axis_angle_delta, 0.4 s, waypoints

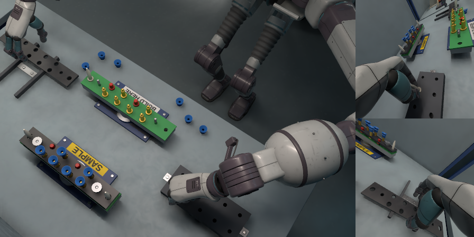R 790 -416 78, 0 0 -100, 100 5 0, 71, tips 22 12 154, 30 104 155, 6 104 155. L 860 298 60, 1 2 -100, -68 73 1, 1, tips 21 -41 153, 25 -70 154, 8 -54 92. Base. Camera 1088 428 1058, -36 -27 -89, -63 78 2

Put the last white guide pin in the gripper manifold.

right position: 0.0 0.0 0.0; gripper: 7.1; thumb: 0.0 0.0 0.0; index: 0.0 0.0 0.0; middle: 0.0 0.0 0.0
left position: -0.8 -1.2 3.2; gripper: 0.0; thumb: 0.1 -1.5 -0.5; index: 0.2 1.4 -0.5; middle: 0.1 0.0 -0.7
base: 0.0 0.0 0.0
